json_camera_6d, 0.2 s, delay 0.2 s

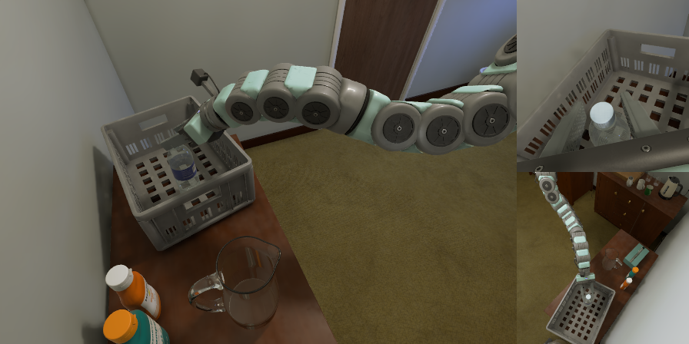R -206 -85 645, -75 21 63, 34 -69 64, 48. Camera 635, -4 -68 -73
{"arm": {"position": [-0.206, -0.085, 0.645], "rotation": [-0.566, -0.690, -0.452, 0.338, -0.694, 0.636], "gripper": 0.048}}

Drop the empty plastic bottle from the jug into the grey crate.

{"arm": {"position": [-0.183, -0.102, 0.612], "rotation": [-0.568, -0.687, -0.454, 0.335, -0.696, 0.635], "gripper": 0.087}}
